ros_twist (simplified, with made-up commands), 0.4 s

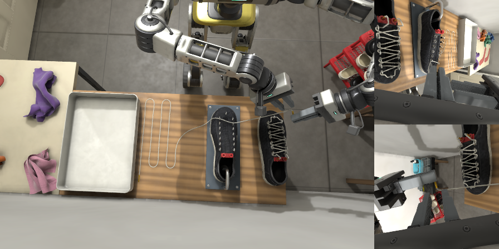R 479 160 1145, 24 71 -67, 21 -71 -67, 20. L 515 199 1126, 24 -71 -67, -23 -71 67, 3. Base. Camera 687 -129 1866, -18 -2 -98, -5 100 -1

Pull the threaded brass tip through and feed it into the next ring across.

right_twist: {linear: {x: 0.008, y: 0.031, z: -0.024}, angular: {x: 0.00, y: 0.00, z: 0.00}}
right_gripper: {position: 0.020}
left_twist: {linear: {x: 0.000, y: 0.001, z: 0.000}, angular: {x: -0.01, y: -0.01, z: -0.01}}
left_gripper: {position: 0.000}
cmd_vel: {linear: {x: 0.000, y: 0.000}, angular: {z: 0.000}}
